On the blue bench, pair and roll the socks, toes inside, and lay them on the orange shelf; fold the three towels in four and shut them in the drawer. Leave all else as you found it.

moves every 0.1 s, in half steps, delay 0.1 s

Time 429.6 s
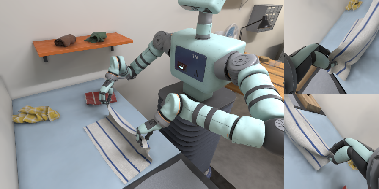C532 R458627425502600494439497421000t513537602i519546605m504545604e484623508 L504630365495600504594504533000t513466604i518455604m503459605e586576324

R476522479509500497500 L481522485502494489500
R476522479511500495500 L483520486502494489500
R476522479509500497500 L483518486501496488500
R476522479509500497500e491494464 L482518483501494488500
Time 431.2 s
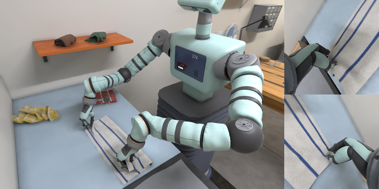C532 R441647409516597520441526423000t513537602i519547605m504545604e477616484 L492647355523596512586474543000t513466604i518455604m503459605e569581330

hold
R498502499 L498502496
R493502495 L492502490
R493502495 L491502489
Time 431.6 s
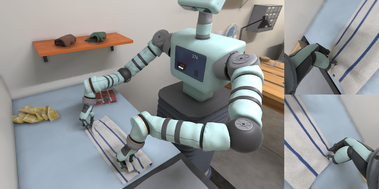C532 R440647409516597520441526423000t513537602i519547605m504545604e476615484 L491647353524596512586474543000t513466604i518455604m503459605e568581331

R493502495 L491502492
R493502495 L491502492
R495502497 L491502492
R497502498
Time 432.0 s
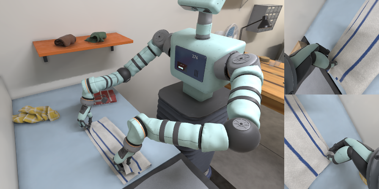C532 R439648408516597520441526423000t513537602i519547605m504545604e476614482 L489647351524596512586474543000t513466604i518455604m503459605e567582331

hold
hold
hold
R500500500t501505499i499494498 L498502499t500492497i499505498m501503499
R499500497t500499500i499498499m500502500 L495500497t500497499i499501500m501499500
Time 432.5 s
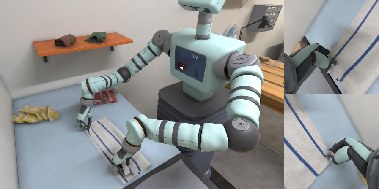C532 R438648408516597520441526423000t513537602i519547605m504545604e476614482 L489648351523596512586474543000t513466604i518455604m503458605e567582331

R498500496t500492502i499503500m500506501 L495500497t499505501i500495501m500491501
R498500496t500491502i499503500m500505501 L495500497t499504501i500496501m500493500
R498500496t500487502i500509501m500508501 L494500498t499511501i501491501m500488500
R497500498t500494501i500504501m500503501 L494500498t500504500i500497500m500497500
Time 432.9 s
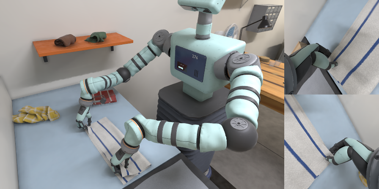C532 R438648406516597520441526423010t513529604i518551605m503551605e476613481 L487647350523596512586474543008t513471604i518450605m503450605e566582332

R497500498t500492500i500507500m500507500 L496500499t500507500i500494500m500493500
R498500496t500498500i500501500m500502500 L496500499t500501500i500499500m500499500
R498500496t500494500i500506500m500507500 L495500497t500507500i500493500m500493500
R498500496t500498500i500502500m500502500 L495500497t500502500i500498500m500498500
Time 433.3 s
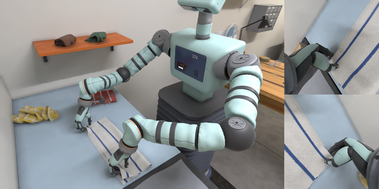C532 R437647405516597520441526423023t513521604i518557606m503558605e475613479 L485647349523596512586474543021t512477604i518444605m503444605e565582332

R498500496t500493500i500507500m500507500 L496500499t500507500i500493500m500493500
R498500496t500498500i500501500m500501500 L496500499499500502500t500502500i500498500m500498500
R499492497499500502500t500494500i500506500m500506500 L495492497498500503500t500507500i500493500m500494500
R499482497495500504500t500498500i500502500m500501500 L495484497498500506500t500502500i500499500m500499500
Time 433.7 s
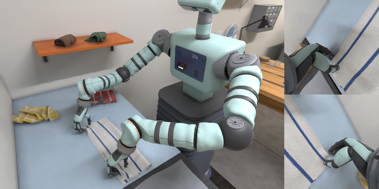C532 R436647404516597520441525423031t512518604i518561606m503561605e475612478 L484646348522597511587475543029t512481604i518440606m503440605e564582333

R498478499494500505500t500495500i500505500m500505500 L494480498497500508500t500507500i500494500m500494500
R498480499494500505500t500498500i500501500m500501500 L494478498495500507500t500502500i500499500m500498500
R498480499494500505500t500496500i500504500m500504500 L494478498495500507500t500507500i500493500m500493500
R499480497494500505500t500498500i500502500m500501500 L494480498497500508500t500501500i500499500m500499500
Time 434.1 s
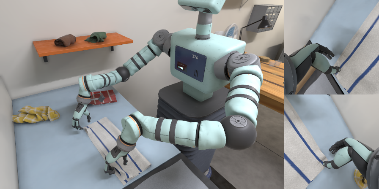C532 R435642404512598515440519422038t512514604i518565606m503565605e474612480 L482641348517598509588481544038t512486604i518435606m503435605e565580332

R499480497492500504500t500497500i500504500m500503500 L495480497497500508500t500506500i500494500m500495500
R499482497493500503500i500502500 L495480497495500507500m500496500
R498490499496500502500
hold
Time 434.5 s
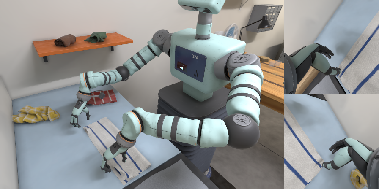C532 R435638403509599511440514421044t512511604i518568606m503568606e474611481 L481637347513599506588486544049t512491605i518430606m503430605e566578331

R502500501 L502502501
hold
R504502501500498500500t501498500i500501500m500502500 L503500502499502502500
R515502496497486501500 L509494501499504504500e512490494
R527500489496474502500t500498500i500502500 L516490501497506508500
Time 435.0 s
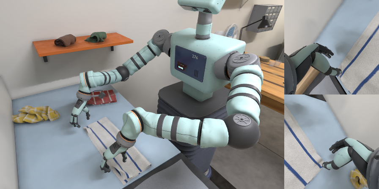C532 R435638402509599511442514420045t512511604i518568606m503569605e474612481 L481637347512599506589487543050t512492604i518429606m503429605e567577330

R533500487493470503500t500498500i500502500m500501500 L519488504496508509500
R535500485493470503500t500498500i500503500m500502500 L519488504498510511500
R533500487494468501500t500498500 L519486504498510511500
R533500487494468501500t500498500i500502500m500502500 L519488504497508508500
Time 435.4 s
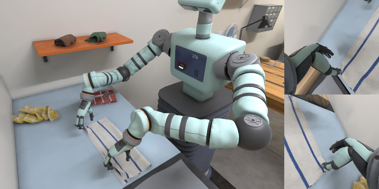C532 R442638399504600508461509408050t513508604i518571606m503570605e475613482 L485634347505600503592495538050t512492604i518429606m503429605e574576327

R532502488494470501500t500498500m500502500 L517488504497508508500
R531502487494470501500t500497500i500502500m500502500 L517488504496510509500
R532500485493468500500t500498500m500502500 L519488504496510509500
R533500487493468500500t500498500i500502500m500502500 L519488504497508508500
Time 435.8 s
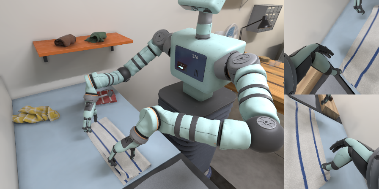C532 R449638396502600504485505401054t513506604i518573606m503573605e476614482 L488631348498600500595502531050t512492604i518429606m503429605e580576325

R532500488494470501500t500498500i500502500 L519488504497508508500
R531502487494470501500 L519488504496510509500
R532508485496468502500 L524488507499510509500
R532514485497468501500 L529488510499508504500
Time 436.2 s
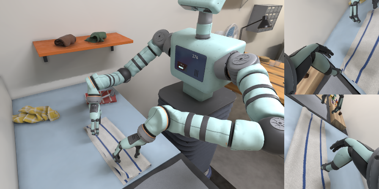C532 R456638392500600500509500400058t512504605i518575606m503574605e477614480 L492628348491600498597509524050t512492604i518429606m503429605e587575324

R533514487498470499500e509504477 L534488511499508504500
R532514485500470500500 L534488511499508504500
R533516484500470500500 L533488513499510504500
R532516485500470500500 L531488512501510503500
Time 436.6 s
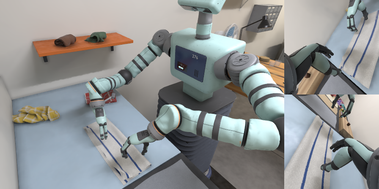C532 R463641388500600500533500405058t512504605i518575606m503574605e479615475 L499625350487599498598513518050t512492604i518429606m503429605e594572323

R532514485498470499500 L533490513501508503500
R532516485498470499500 L533488513499508504500
R533516487500470500500 L533488513499510504500
R531514487500472500500 L529490510499510504500
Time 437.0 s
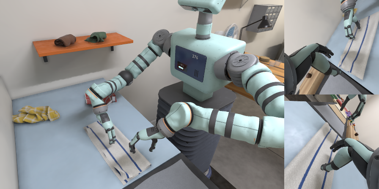C532 R470644385501600499554499416058t512504605i518575606m503574605e480614469 L506622353484599499598516511050t512492604i518429606m503429605e602569322

R520508492500482500500 L517494507
hold
hold
hold
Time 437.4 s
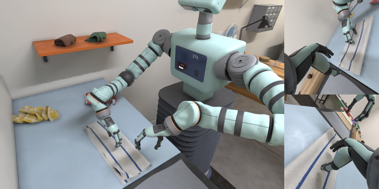C532 R473646383501600500563499422058t512504605i518575606m503574605e481613467 L509621354482598499598518508050t512492604i518429606m503429605e604568322

hold
L503500502
R499502502
hold
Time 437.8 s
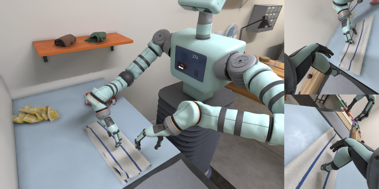C532 R473646383501600500562499422058t512504605i518575606m503574605e481613467 L509621354483598499598518508050t512492604i518429606m503429605e604568322

hold
hold
R501508503
R502514504
R502518504
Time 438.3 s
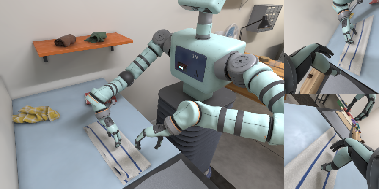C532 R473647383501600500562499422058t512504605i518575606m503574605e481613467 L509621354483598499598517508050t512492604i518429606m503429605e604568322

R502518504
R502516504
R502516504
hold
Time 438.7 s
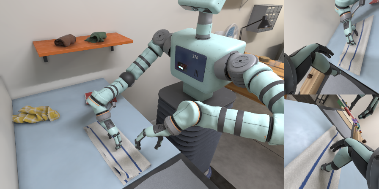C532 R473650384501600500562499422058t512504605i518575606m503574605e482615468 L509621354483598499598517508050t512492604i518429606m503429605e604568322

R502504501
Rt500503500i500498500m500498500
R501504503t500504500i500499500m500499500
Rt501511500i500495500m500497500
Rt501517499i499490500m500494500
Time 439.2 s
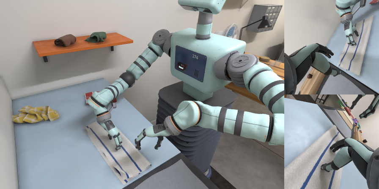C532 R474651384501600499562499422054t512506604i518573606m503573605e482615468 L509621354483598499598517508050t512492604i518429606m503429605e604568322

Rt501518498i499489499m500493499
Rt501515498i500490499m500492499
Ri500493499m500494500
Rt500501500i500498500m500497500
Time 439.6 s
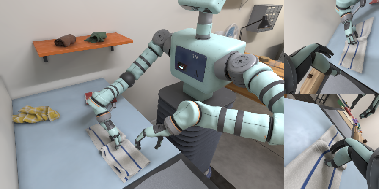C532 R474651384501600499562499422026t514524603i517562605m503564604e482615468 L509621354483598499598517508050t512492604i518429606m503429605e604568322

Rt499492501i500503500m500502500
Rt499487502i500506501m500504501
Rt499487502m500504501
Rt500489501i500505501m500503501
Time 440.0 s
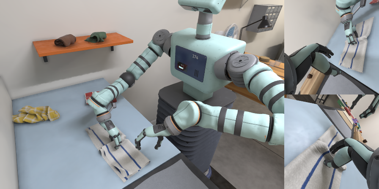C532 R474651384501600499562499422040t512514605i517566606m503567605e482615468 L509621354483598499598517508050t512492604i518429606m503429605e604568322

Rt500492500
Rt500494500i501503500
Rt500501500i500499500m500498500
Rt501508500i500496500
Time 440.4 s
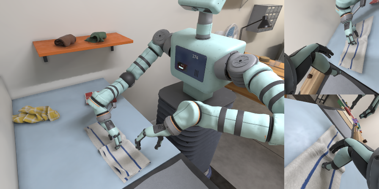C532 R474651384501600499562499422046t512509605i518568606m503567605e482615468 L509621354483598499598517508050t512492604i518429606m503429605e604568322

Rt501515498i500491499m500496499
Rt501520497i500489498m500495499
Rt501517497i500489498m500494499
Rt501511498i500492499m500494500
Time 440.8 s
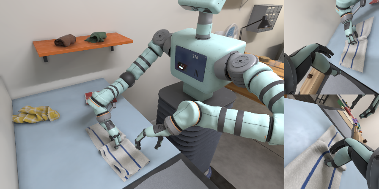C532 R474651384501600500562499422020t513527602i518558604m503562604e482615468 L509621354483598499598517508050t512492604i518429606m503429605e604568322

Ri500494499m500495500
Rt500501500i500497500
Rt499499501m500498500
Rt499498501m500498500
Rt499500501i500499500m500498500
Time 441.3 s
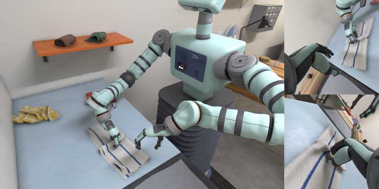C532 R474651384501600500562499422012t513530603i518553604m503556604e482615468 L509621354483598499598517508050t512492604i518429606m503429605e604568322

Rt500506499i500495499m500496500
Rt501508497i500494498m500496499
Rt501509497i500493498m500495499
Rt501508497
Ri499495499
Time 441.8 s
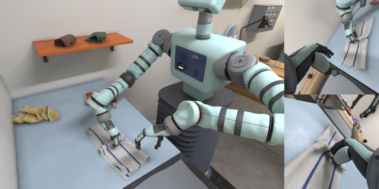C532 R473651384501600500562499422003t514535601i518549603m503551603e482615468 L509621354483598499598517508050t512492604i518429606m503429605e604568322

Rm500498500
Ri499494499
Rt500507498m500498500
Ri500494498m500498500
Rt501508498i500493498m500497500
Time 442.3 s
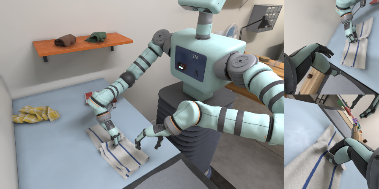C532 R474651384501600500562499422001t514535602i517548604m503550604e482615468 L509621354483598499598517508050t512492604i518429606m503429605e604568322

hold
Rt501509497m501497499
Ri500492497m501496498
Rt501510496
Rm500497499
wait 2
R502498501m500497499
R502490501
R501486503
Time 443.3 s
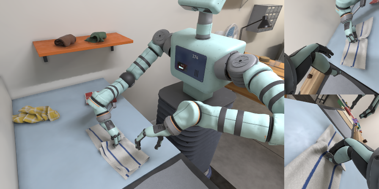C532 R474650384501600500562499422000t514535602i517548604m504548604e482615468 L509621354483598499598517508050t512492604i518429606m503429605e604568322

R501486503
R502486501
R502484501
R501474503
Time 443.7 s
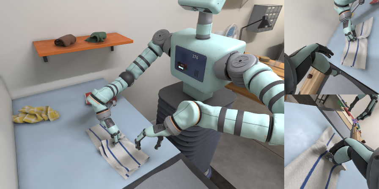C532 R474647384501600500562499422000t514535602i517548604m504548604e481613468 L509621354483598499598517508050t512492604i518429606m503429605e604568322

R502464504
R502462504
R503462502
R503460502
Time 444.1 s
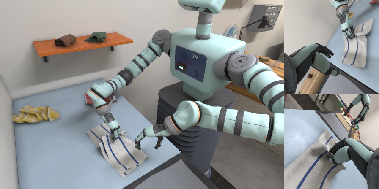C532 R474638384501600500562499422000t514535602i517548604m504548604e478611468 L509621354483598499598517508050t512492604i518429606m503429605e604568322

R502460504
R502462504e491486496
R502460504e492486494
R503460502
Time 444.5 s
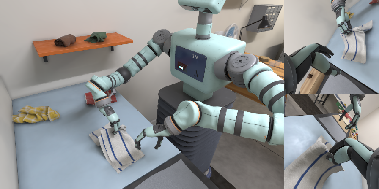C532 R474629385501600499562499422000t514535602i517548604m504548604e476607468 L509621354483598499598517508050t512492604i518429606m503429605e604568322

R503460502
R502460504
R502462504
R503462502
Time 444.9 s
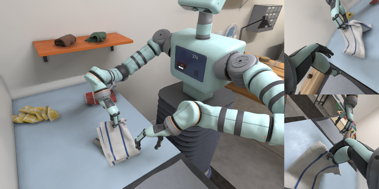C532 R475619385501600499562499422000t514535602i517548604m504548604e473603467 L509621354483598499598517508050t512492604i518429606m503429605e604568322

R502462504
R502460504
R505460503
R505460503
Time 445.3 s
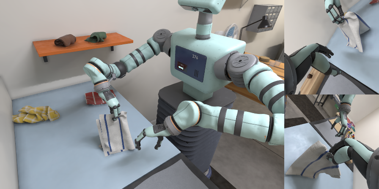C532 R475611385501600500562499422000t514535602i517548604m504548604e470597467 L509621354483598499598517508050t512492604i518429606m503429605e604568322

R502464504
R501478503
hold
hold
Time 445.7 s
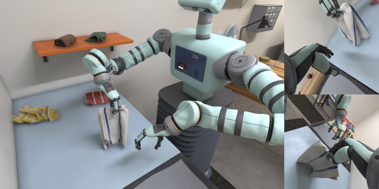C532 R475605385501600500562499422000t514535602i517548604m504548604e468594466 L509621354483598499598517508050t512492604i518429606m503429605e604568322

hold
hold
hold
hold
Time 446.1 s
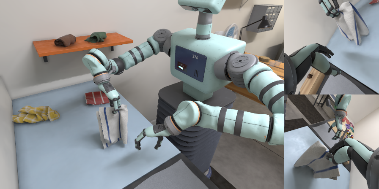C532 R475605385501600500562499422000t514535602i517548604m504548604e468594466 L509621354483598499598517508050t512492604i518429606m503429605e604568322

hold
hold
hold
hold
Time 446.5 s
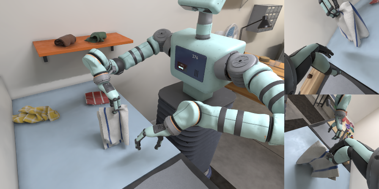C532 R475605385501600500562499422000t514535602i517548604m504548604e468594466 L509621354483598499598517508050t512492604i518429606m503429605e604568322

hold
hold
hold
hold
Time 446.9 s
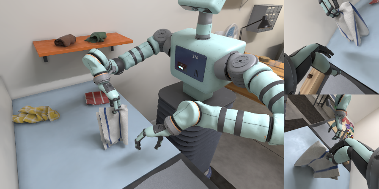C532 R475605385501600500562499422000t514535602i517548604m504548604e468594466 L509621354483598499598517508050t512492604i518429606m503429605e604568322

hold
hold
hold
hold
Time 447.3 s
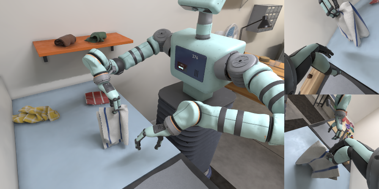C532 R475605385501600500562499422000t514535602i517548604m504548604e468594466 L509621354483598499598517508050t512492604i518429606m503429605e604568322

hold
hold
hold
hold
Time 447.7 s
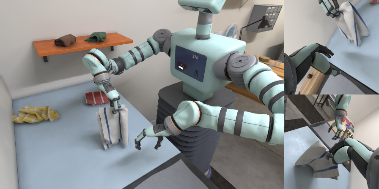C532 R475605385501600500562499422000t514535602i517548604m504548604e468594466 L509621354483598499598517508050t512492604i518429606m503429605e604568322

hold
hold
hold
hold
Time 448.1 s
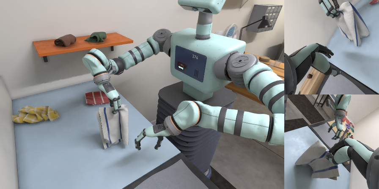C532 R475605385501600500562499422000t514535602i517548604m504548604e468594466 L509621354483598499598517508050t512492604i518429606m503429605e604568322

hold
hold
hold
hold
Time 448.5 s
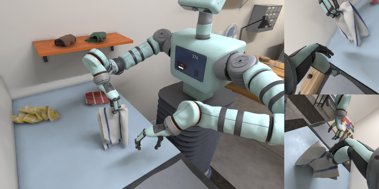C532 R475605385501600500562499422000t514535602i517548604m504548604e468594466 L509621354483598499598517508050t512492604i518429606m503429605e604568322

hold
hold
hold
hold
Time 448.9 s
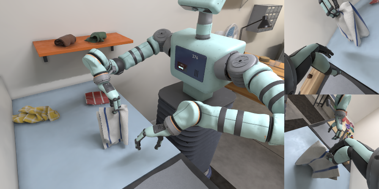C532 R475605385501600500562499422000t514535602i517548604m504548604e468594466 L509621354483598499598517508050t512492604i518429606m503429605e604568322

hold
hold
hold
hold
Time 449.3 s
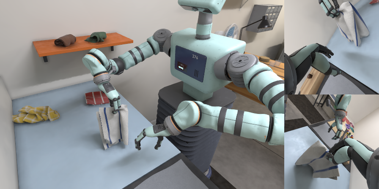C532 R475605385501600500562499422000t514535602i517548604m504548604e468594466 L509621354483598499598517508050t512492604i518429606m503429605e604568322

hold
hold
R518498510
R532496517500502500500
R537494521500504500500e501512513
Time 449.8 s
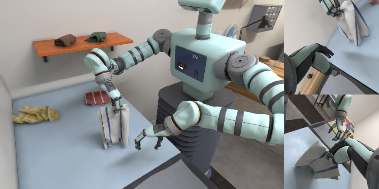C532 R479605387501600500562499421000t514535602i517548604m504548604e468595468 L509621354483598499598517508050t512492604i518429606m503429605e604568322

R538496519500504500500
R536496518500504500500
R536496518500504500500
R537496521
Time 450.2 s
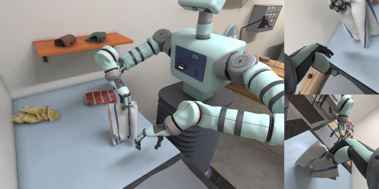C532 R487603391500600499559499419000t514535602i517548604m504548604e468597471 L509621354483598499598517508050t512492604i518429606m503429605e604568322

R535496519503502499500
R531498519501502498500
R525502520500502500500
R524504521
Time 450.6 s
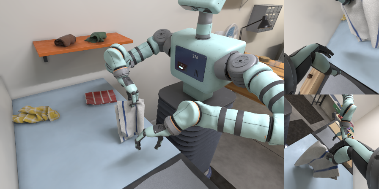C532 R494603395500600500558500418000t514535602i517548604m504548604e467597473 L509621354483598499598517508050t512492604i518429606m503429605e604568322

R522502520e502510508
R524502519
R524504519
R522504520500502500500
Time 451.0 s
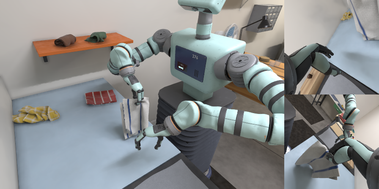C532 R499603399500600500558500418000t514535602i517548604m504548604e467599475 L509621354483598499598517508050t512492604i518429606m503429605e604568322

R524504521
R524504521
R521504519
R510506517
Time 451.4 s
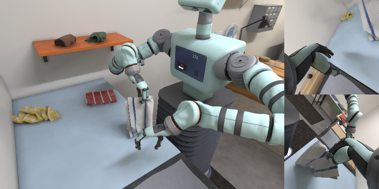C532 R504604403500600500557500418000t514535602i517548604m504548604e467599478 L509621354483598499598517508050t512492604i518429606m503429605e604568322

R497510515
R493512514
R493512514
R493512514
